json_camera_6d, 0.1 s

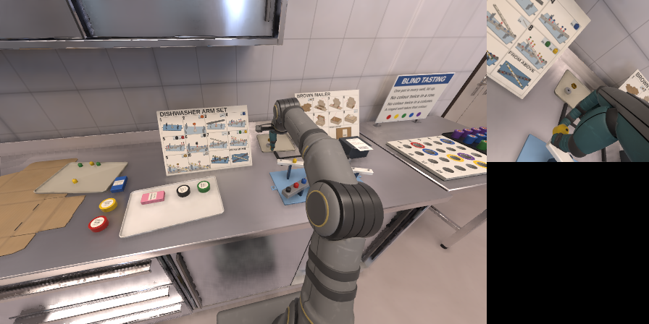R 114 -62 701, 0 79 61, 2 -61 79, 5, tips 13 27 104, 13 51 105, 6 38 52. Base. Camera 564, 0 -80 -61
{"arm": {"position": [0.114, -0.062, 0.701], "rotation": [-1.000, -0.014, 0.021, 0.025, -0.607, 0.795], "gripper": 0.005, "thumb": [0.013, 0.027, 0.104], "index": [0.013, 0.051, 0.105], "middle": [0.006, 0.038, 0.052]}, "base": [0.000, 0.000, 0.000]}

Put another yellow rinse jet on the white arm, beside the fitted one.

{"arm": {"position": [0.173, -0.049, 0.715], "rotation": [-0.979, -0.123, 0.164, 0.205, -0.594, 0.778], "gripper": 0.000, "thumb": [0.014, 0.038, 0.101], "index": [0.015, 0.040, 0.101], "middle": [0.006, 0.038, 0.052]}, "base": [0.000, 0.000, 0.000]}
